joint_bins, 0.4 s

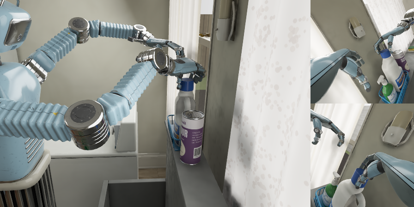R joints 81 34 -45 80 -117 49 -147, 648 108 265, 11 38 -92, 80 51 31, 55, tips 17 56 128, 25 128 127, 7 127 128, -11 120 122, -28 124 106. L joints 124 78 -140 62 -163 -54 -70, 608 324 299, 13 -35 -93, -78 54 -31, 84, tips 16 -38 127, 25 -139 127, 6 -140 127, -11 -139 122, -28 -142 106. Torso joints 674. Camera 468 -804 518, 6 93 -35, 100 -7 1

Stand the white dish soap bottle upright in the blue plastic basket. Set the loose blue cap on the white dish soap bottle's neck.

136 118 116 152 50 175 224 94 128 128 128 128 128 128 128 128 128 128 128 128 128 128 128 128 128 128 128 128 128 128 200 128 128 128 128 128 128 128 128 128 128 128 128 128 128 128 128
